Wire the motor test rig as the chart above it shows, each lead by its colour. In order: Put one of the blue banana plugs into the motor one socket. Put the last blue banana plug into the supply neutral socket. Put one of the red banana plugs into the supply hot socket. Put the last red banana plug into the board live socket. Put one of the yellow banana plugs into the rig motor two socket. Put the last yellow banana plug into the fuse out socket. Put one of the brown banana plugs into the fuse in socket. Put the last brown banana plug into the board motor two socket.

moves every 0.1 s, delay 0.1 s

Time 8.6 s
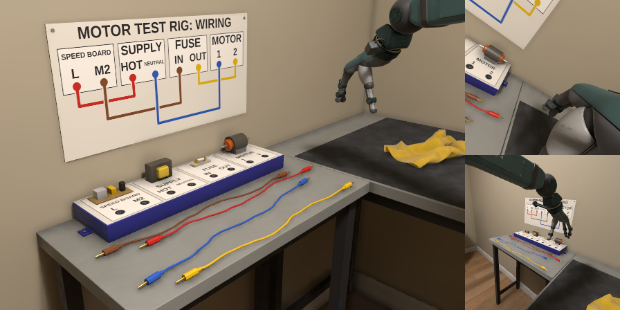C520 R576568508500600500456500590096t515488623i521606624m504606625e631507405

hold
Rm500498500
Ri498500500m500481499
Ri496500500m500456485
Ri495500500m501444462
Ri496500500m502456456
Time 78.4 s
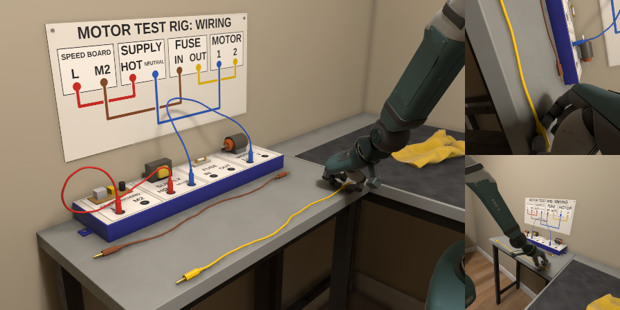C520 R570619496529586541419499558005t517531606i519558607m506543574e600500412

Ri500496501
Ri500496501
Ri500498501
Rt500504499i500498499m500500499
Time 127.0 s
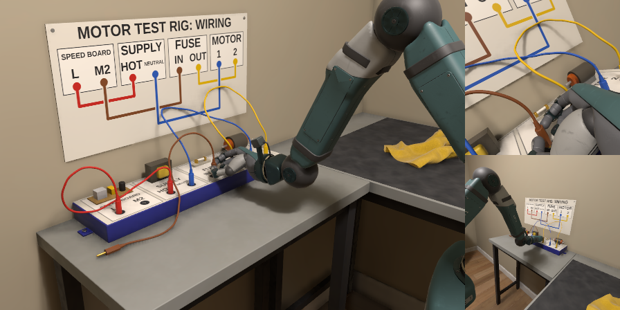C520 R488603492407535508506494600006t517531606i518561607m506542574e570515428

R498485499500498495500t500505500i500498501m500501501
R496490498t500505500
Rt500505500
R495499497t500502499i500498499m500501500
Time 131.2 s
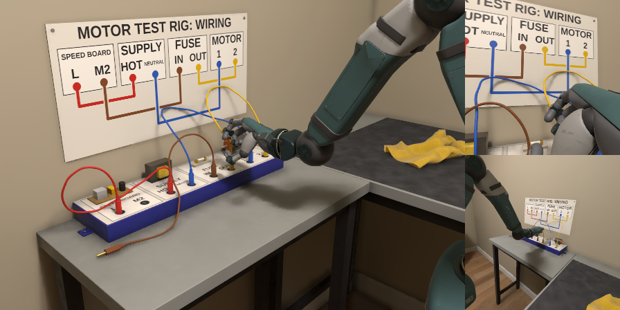C520 R495589488423560523483447583024t517520606i517574607m506544574e582505417

R493490483514492480500
R488491475511490482500t499495502i499505502
R482492463506488486500
R478494454499488491500t499495504i499505506
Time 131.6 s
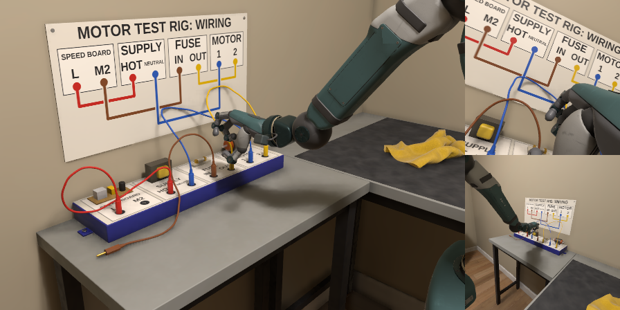C520 R490585475438576522455443569031t516515608i515579609m506544574e587502409

R476496449492490495500
R474499447487491497500t500495507i500505507
R472502445483493498500t500496506i500503505
R471505446481494497500t500495508i500504507
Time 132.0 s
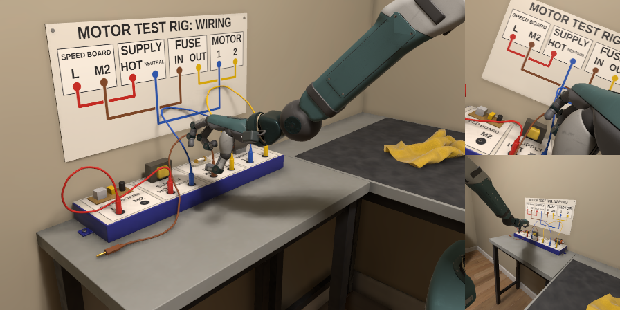C520 R480585455440580502445457571039t515510614i515585616m506544574e589501403

R471508446480495494500t500497506i500503505
R471512448480496492500t500496506i500502507
R470518450482497490500t502496506i500503505
R470527457485498490500t500494504i500505503
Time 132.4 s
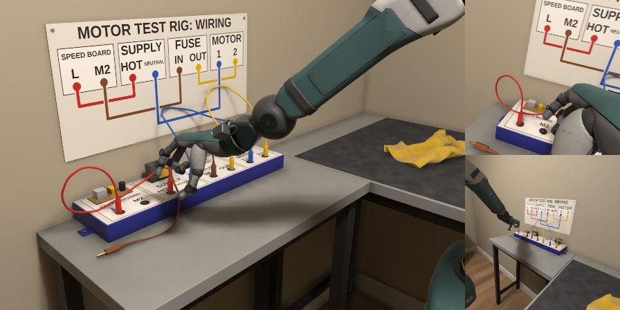C520 R469591432451584476437485576047t516505622i515589624m506544574e583502402

R471537468489498490500t502496502
R475539483494499493500t501497500
R480534496497500497500t500498500
R488523501t498499500
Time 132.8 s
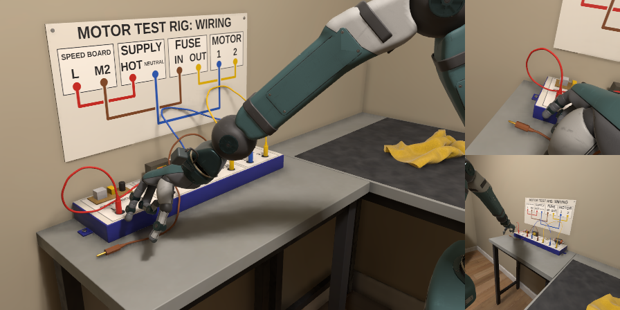C520 R458607424460585466435500576053t517501624i515593625m506544574e567509404

R495510501500500500500
hold
hold
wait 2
R495506496500499500500
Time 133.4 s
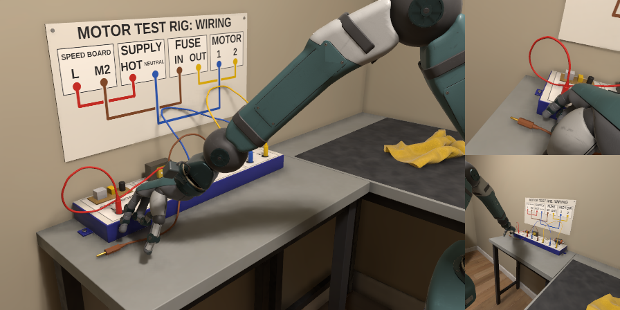C520 R457609424460585466435500576053t515500624i515593625m506544574e565510404

R490512492500498500500
R490515493500498500500
R495513495
R499507496
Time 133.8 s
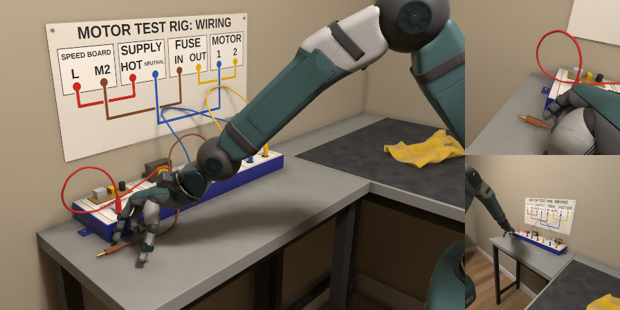C520 R454614421461585465434500575053t515500624i515593625m506544574e560513405

R502503496500499500500
R504501495
R506501494500499500500
R507501493i500500501
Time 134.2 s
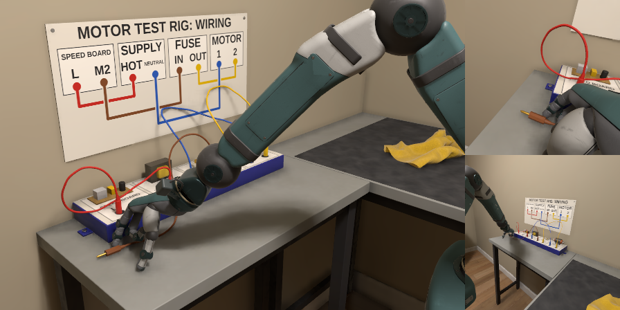C520 R454615419461585465433500574053t516501624i515593625m506544574e560513404

R507501493500499500500
R506501493
R506501493500499500500t498499500
R506501494i500498500
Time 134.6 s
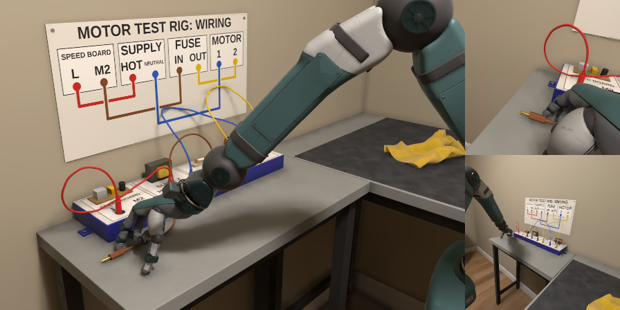C520 R457615416462585464432500573054t516501624i515595626m506544574e562511403

R505500495500499500500t499506501i500495501
R502497498t500521500i501481501m500500497
R500493501t501536496i502466498
R499491503t503542491i504459493m500500497
